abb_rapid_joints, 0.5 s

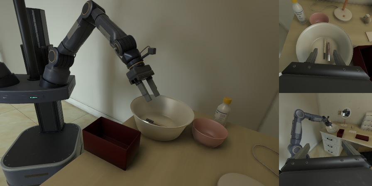R joints -27 -7 -15 103 49 69 97, 357 -51 383, 13 94 -32, 99 -15 -2, 110. L joints 43 26 11 75 136 -30 31, 542 631 121, 50 44 -75, 68 -74 1, 53. Torso joints 382. Camera 1020 449 352, -88 24 -40, 22 97 9
T_ROB_R: MoveAbsJ [-27.4,-7.2,-15.2,102.8,49.1,69.0,97.3], vmax, fine, tool0;
T_ROB_R: g_MoveTo 110.0;
T_ROB_L: MoveAbsJ [42.8,26.4,11.2,75.4,136.2,-29.6,30.6], vmax, fine, tool0;
T_ROB_L: g_MoveTo 53.3;
Set_torso [382.3];

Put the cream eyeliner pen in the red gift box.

T_ROB_R: MoveAbsJ [-27.4,-7.3,-15.2,102.8,49.1,69.0,97.3], vmax, fine, tool0;
T_ROB_L: MoveAbsJ [40.1,31.8,8.1,71.7,133.1,-30.5,35.3], vmax, fine, tool0;
